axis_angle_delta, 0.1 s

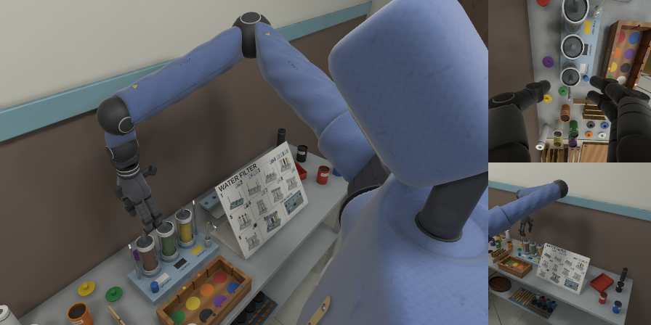R 707 -207 1115, -1 -1 -100, -96 27 0, 69, tips 0 -47 176, 15 45 178, -15 45 178. Base. Camera 148 288 1822, 33 -74 -58, -91 -42 2

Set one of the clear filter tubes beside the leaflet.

position: 0.1 0.6 -2.5; rotation: 0.84 -0.54 -0.06 0.5; gripper: 7.0; thumb: 0.0 0.1 0.0; index: 0.0 0.0 0.0; middle: 0.0 0.0 0.0
base: 0.0 0.0 0.0
